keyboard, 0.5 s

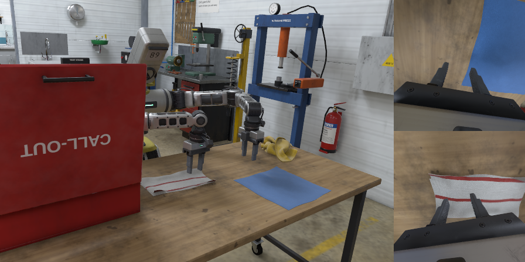R 18 516 1201, -3 100 -3, -71 -5 -71, 50. L 255 492 1320, 0 100 0, 57 -1 -82, 51. Base. Camera 573, 1 28 96, 100 -5 0

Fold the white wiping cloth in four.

R> d24 f16 w30 e9 z3
